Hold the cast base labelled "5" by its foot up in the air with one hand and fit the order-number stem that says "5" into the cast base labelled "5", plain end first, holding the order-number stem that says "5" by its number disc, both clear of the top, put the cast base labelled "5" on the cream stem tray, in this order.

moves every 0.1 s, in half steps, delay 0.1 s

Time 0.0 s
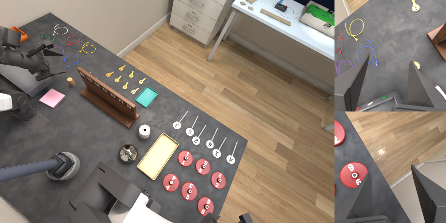C563 R578649218564577499553455428075 L406650373541576551526544414075

hold
R501500504497496501500
R500502513493490502500
R500504525487478502500
R499504540478466503500
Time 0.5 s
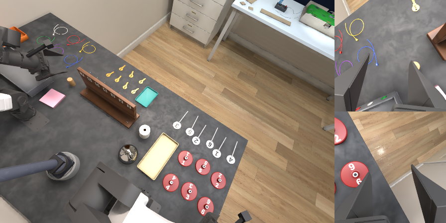C563 R578650221563578500558453434075 L406650373541576551526544414075

R495506551471454503500
R493508557467446503500
R488510559463440502500
R485510560461436503500
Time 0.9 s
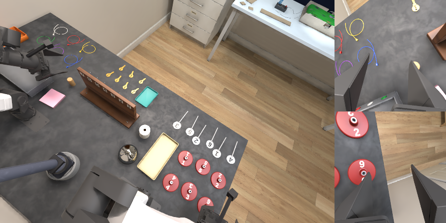C563 R577651231560580505577444469075 L406650373541576551526544414075

R481510559460436501500
R481508555462438499500
R478508550464438500500
R478508543464440500500
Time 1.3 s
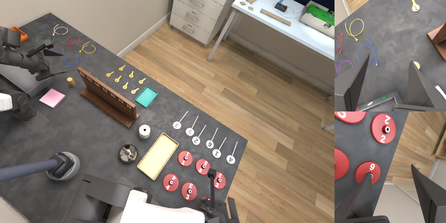C563 R573654242556582510580443518075 L406650373541576551526544414075

R477508541465440498500
R476508538465438498500
R475506536465438496500
R476504532465438496500
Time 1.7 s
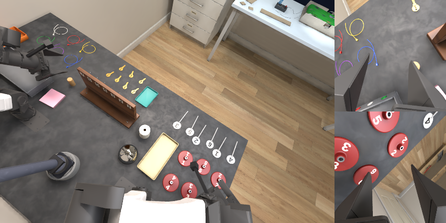C563 R568656250553584513562452561075 L406650373541576551526544414075

R477502530467438497500
R478500526468438495500
R479500524467436493500
R477502524464434494500
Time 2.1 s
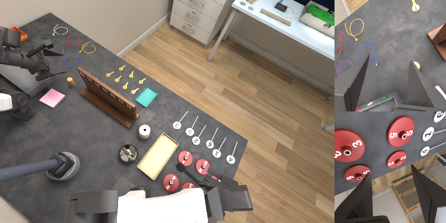C563 R564656255550585515533465588075 L406650373541576551526544414075

R479500522467434493500
R483496519467436493500
R486496516471442492500
R488494515473446493500
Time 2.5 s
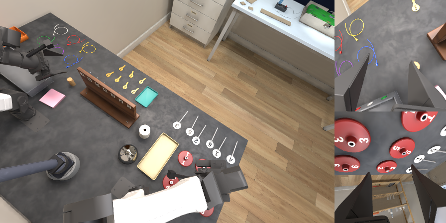C563 R560656259547587517490486599075 L406650373541576551526544414075

R492496512479458495500
R495496509487472495500
R497498503492484497500
hold
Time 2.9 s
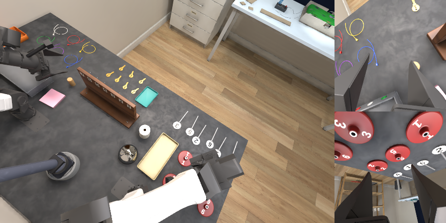C563 R558656261545587518464499593075 L406650373541576551526544414075

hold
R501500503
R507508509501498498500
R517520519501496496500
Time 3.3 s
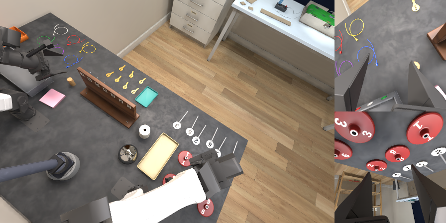C563 R559656262545587518463500593075 L406650373541576551526544414075

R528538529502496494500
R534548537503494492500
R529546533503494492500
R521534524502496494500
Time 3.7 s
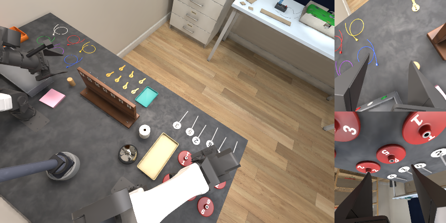C563 R565664268549585522459500591075 L406650373541576551526544414075

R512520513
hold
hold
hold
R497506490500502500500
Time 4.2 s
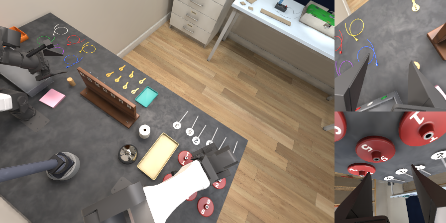C563 R566666270550584523459500591075 L406650373541576551526544414075

R496512482502506501500
R495516473504506501500
R496520469504508501500
R497524478
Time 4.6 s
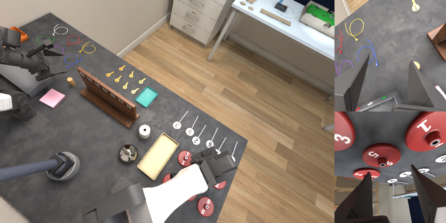C563 R566669265550584522462498593075 L406650373541576551526544414075

R497528490
R497526497500500500500
R499524497499500502500
R498520499
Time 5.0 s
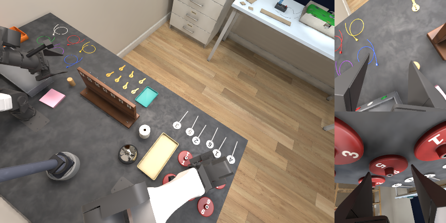C563 R565673264550584522463498593075 L406650373541576551526544414075

R498516499
hold
hold
R498512499499500502480
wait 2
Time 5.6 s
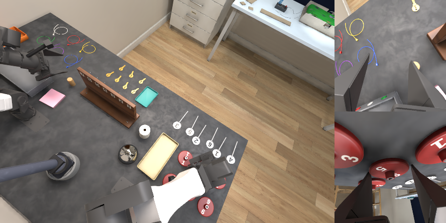C563 R565674264550584521463498593070 L406650373541576551526544414075

hold
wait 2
R498502499502500501500 L501492503506504502460
R502490501 L504484508513510507460
R505466504501500498500 L510468514521518512470
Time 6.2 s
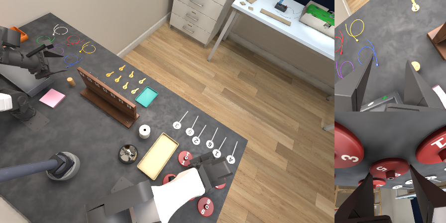C563 R565674263549584522464497593070 L407649374541575552522547414041

R510440508502498494500 L515454518530524517500
R515418522507490487500 L522440521538534520500
R511408542510478484500 L529432521543542523500
R495414564512464485500 L538430518542548525500
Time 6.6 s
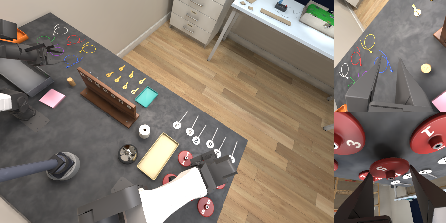C563 R564666265548585524460497592070 L410641377543569558502564423032

R475424578513454488500 L550434509540552525500
R454430588515442488500 L559442502535556521500
R438432591517436489500 L566450493532558518500
R428430589519432488500 L571458485527560514500
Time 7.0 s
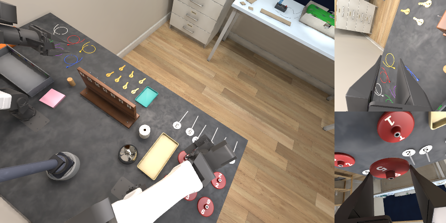C563 R555655279539581544432493573070 L419629378554561558467578447032

R422430583521432488500 L576464476522562510500
R414428576524432487500 L581470467516564508500
R407428567524432487500 L589476457513566505500
R400428556525432490500 L593480446509568503500
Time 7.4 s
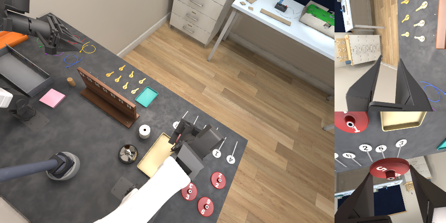C563 R538645292516574565407490535070 L435622373571558540446581478032

R396426548527432490500 L595486434506570502500
R398428536527436490500 L587490427503568499500
R398430526529438491500 L584492419499566497500
R395430514530438494500 L582494410495566496500
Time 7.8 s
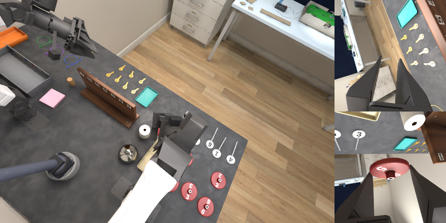C563 R514634299484565575401492486070 L454619359582557502443582510032

R390426506532436494500 L582494399491568495500
R395428497532440494500 L578492387487568493500
R410436492529448495500 L571490381487566493500
R435450492524462498500 L563488374487562493500
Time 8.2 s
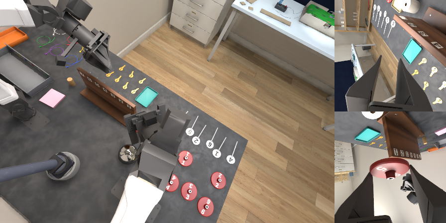C563 R495624297456555571414498449070 L470618338576552462456585528032

R457458496520474498500 L555486373487558495500
R476468502515484499500 L541484383489550496500
L530486402491540497500
L517490428492528497500
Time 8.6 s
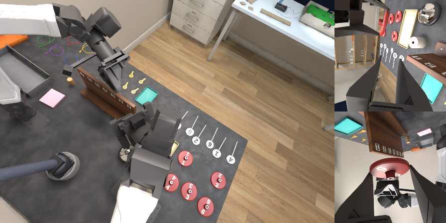C563 R489622295448552568421499439070 L479615316560545435470589534032

L510494453494518498500
L503496473
hold
hold
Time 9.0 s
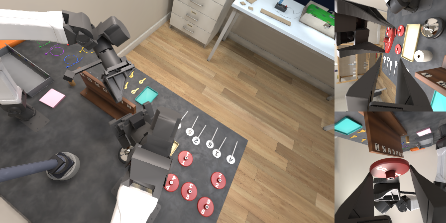C563 R489622295448552568420499439070 L480614310556543429473590534032

hold
L506504494501502498494
L513508488501502496500
L522516478501504492500
L528524469501504490500
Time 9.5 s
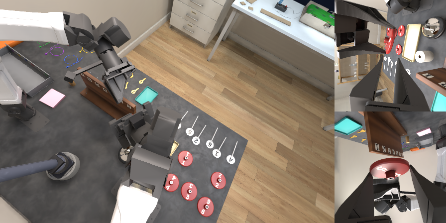C563 R489622295448552568420499439070 L481614308556543429476590535026

L532530463501506492500
L532530463501504492500
L529526466501502496497
L523522470501502498500
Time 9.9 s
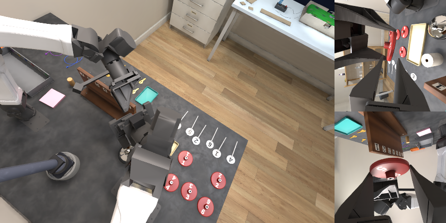C563 R489622295448552568420499439070 L487619301556539427483592537026

L519516477
L512512485500500500500
L505506491
hold
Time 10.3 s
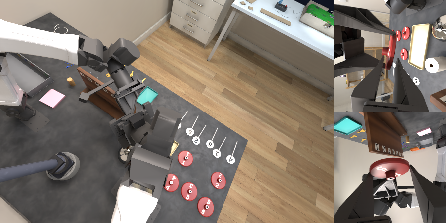C563 R489622295448552568420499439070 L490621298556539427484592537023

hold
L501506498499500502477
hold
L501504498
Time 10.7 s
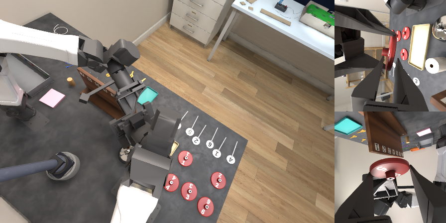C563 R489622295448552568420499439070 L490621297556539427484592537010

hold
hold
hold
R497478509511496498510
hold
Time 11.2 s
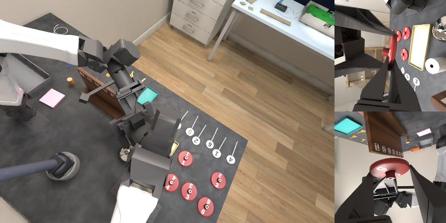C563 R489622295448552568420499439070 L490621297556539427484592537008

hold
hold
R501484503
R506484496506498500500 L499498496499502497500
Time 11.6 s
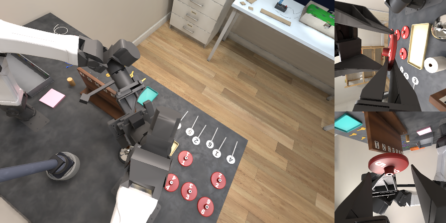C563 R489620296448551569421502439075 L490621298557540428483591537008

R515484486502500501500 L499494496497504497500
R528484476498504499500 L500482494496506494500
R544480477498510499478 L499472491495506490500
R563480490501516498500 L499460491
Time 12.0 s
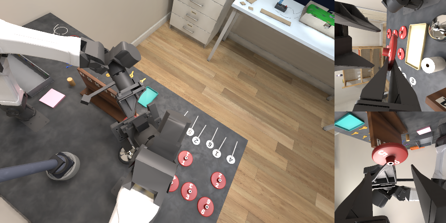C563 R494618292450551570419502441071 L491623298556541428481591537008

R588482510503524497500 L499458491495506485500
R607492527503528497500 L500458500495504483500
R621512536499528496500 L503458510495500479500
R624534539492522497500 L508458526492496474500
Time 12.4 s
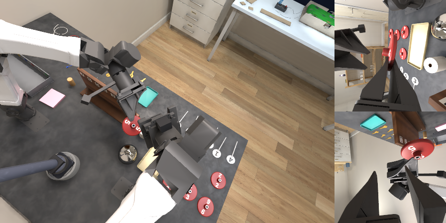C563 R511616295463551577411504455053 L491622298558539428484592537008

R620558538485516501500 L509458546492490468500
R610578537480508502500 L507456558492488461500
R596598534476502502500 L499452563494486458500
R580612532474498501500 L489448562495486454500
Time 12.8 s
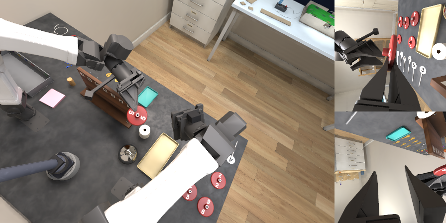C563 R533628303470559575407499463053 L494620308570526434496594533008

R569620528471494498500 L478448558497488454500
R564626523469494491500 L473448548500492458500
R558618516471494486500 L474454533501496466500
R555602511474494483500 L476460519502498475500
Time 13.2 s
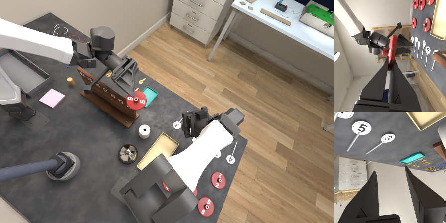C563 R548654308470575559408495460053 L491616320581507441515594532008

R548580508479496482500 L482466509502500482500
R537556504484500486500
R522528504493500491500 L494470498
R512512502498500495500
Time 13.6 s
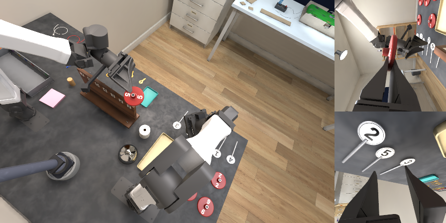C563 R556665309477583550409500459053 L489616322581504442518593532008

hold
hold
hold
R497516503
R495526507497498501500
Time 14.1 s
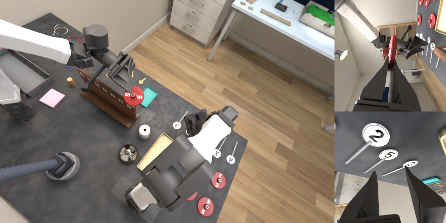C563 R556666310478584550409501459053 L489616322581504442518593532008

R494538506
R495540507
R496536505
R499528504
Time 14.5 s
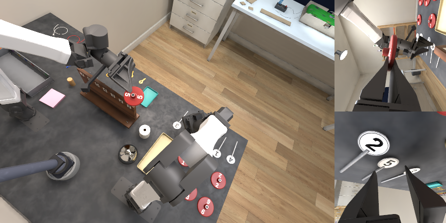C563 R555672311477584549409500459053 L489616322581504442518593532008

R499520502
R498516499499500502500
hold
hold
R497512501499500502475
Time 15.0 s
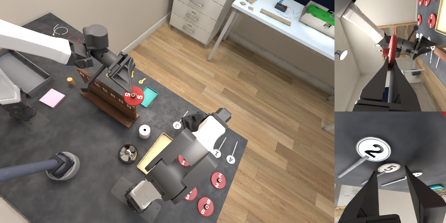C563 R555674311477584550409500459053 L489616322581504442518593532008

hold
hold
hold
hold
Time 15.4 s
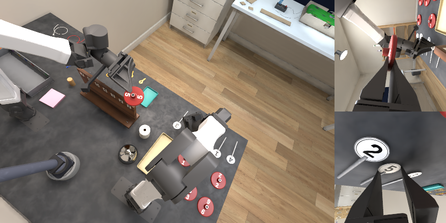C563 R555674311477583550409499459039 L489616322581504442518593532008

hold
R500506500
R500498500
R500480500
R499456502502504501500
R494428504508510503500
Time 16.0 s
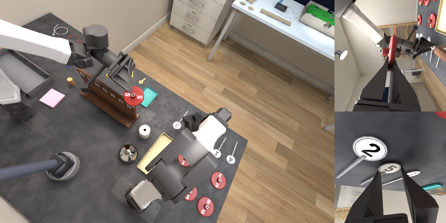C563 R554672311476584549409497459039 L489616322581504442518593532008

R480404508514518507500
R465386509521526514500
R452380509523532519500
R440376507527534524500
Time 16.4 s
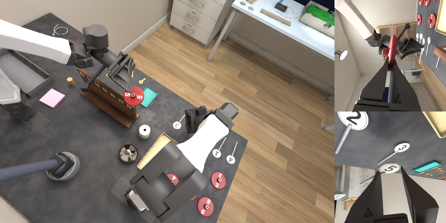C563 R548651312478575562404493475039 L489616322581504442518593532008

R432378500529534527500
R423380496529532531500
R418384497529528533500
R415388495527522533500
